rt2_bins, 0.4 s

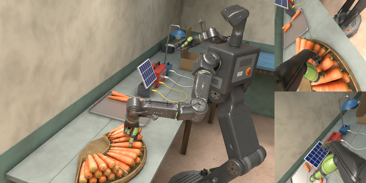R 415 10 389, 30 82 -49, 86 -45 -24, 96, tips 15 -12 123, 21 106 124, 4 106 125, -13 107 122, -28 104 102. L 49 676 75, -16 30 -94, -61 72 33, 25, tips 15 -27 124, 24 -69 125, 6 -66 125, -10 -43 56, -22 -42 51. Base. Camera -881 1528 915, 67 -62 -41, -64 -76 9

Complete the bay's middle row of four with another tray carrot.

0 128 128 128 128 128 128 0 128 128 128 128 128 128 128 128 128 128 128 128 128 128 128 128 128 126 128 128 128 172 127 140 131 129 120 130 128 121 130 128 128 128 128 128 128 128 128 128
